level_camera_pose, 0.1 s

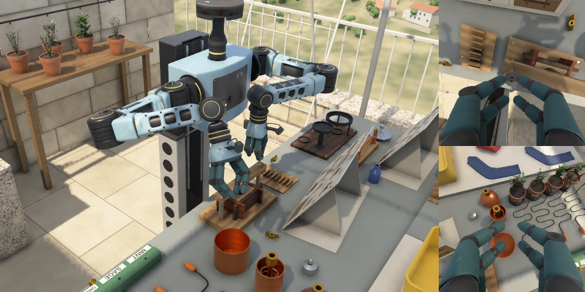R 57 697 901, 27 83 -48, -84 -5 -55, 21, tips 18 -18 131, 19 18 131, -19 18 131, -19 -18 131. L 151 823 1285, 0 100 0, -41 0 -91, 18, tips 18 17 131, 19 -17 131, -19 -12 129, -19 10 129. Base. Camera 1008, 1 53 85, 100 -3 0
R514674475527583452416495445021t500500500i500500500m500500500r500500500 L538706571500600500459500409018t500500500i500500500m500500500r500500500 B500500500

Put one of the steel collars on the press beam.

L538707571500600500459500409003t500497499i500506498m500499501r500501501
